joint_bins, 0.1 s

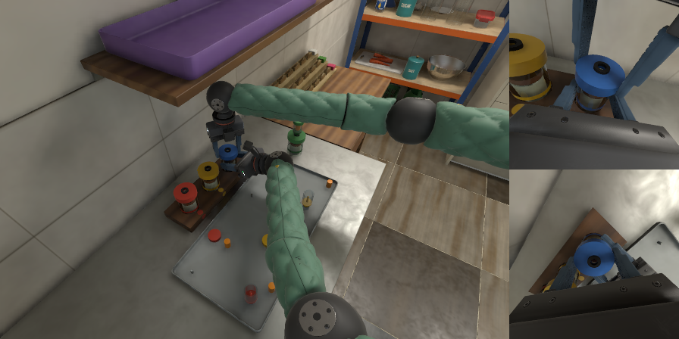R joints 70 24 -63 49 64 -91 56, 1045 -285 100, 0 0 -100, -58 -82 0, 65. L joints 67 -11 -92 45 -2 -56 93, 1041 -285 58, 93 0 -37, 0 -100 0, 57. Torso joints 762. Base. Camera 599 232 725, 37 -57 -73, -84 -54 -1

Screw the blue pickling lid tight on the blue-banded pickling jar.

126 127 133 128 124 127 168 143 128 128 128 128 128 128 128 108 128 128 128 128
